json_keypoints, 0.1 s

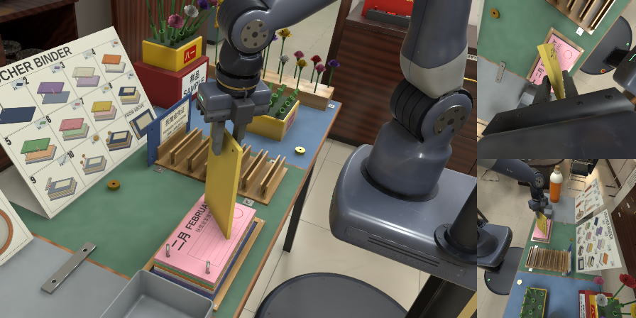R 373 232 228, 6 -6 -100, -66 -75 1, 26. Base. Camera 158 784 621, 26 -77 -58, -91 -40 11
{"arm": {"points": [365.4, 239.3, 347.5, 388.0, 249.1, 227.9, 357.5, 214.8, 228.1]}, "base": [0.0, 0.0, 0.000]}

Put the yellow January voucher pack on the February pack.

{"arm": {"points": [341.1, 261.5, 339.7, 384.1, 252.5, 225.7, 353.6, 218.2, 226.2]}}
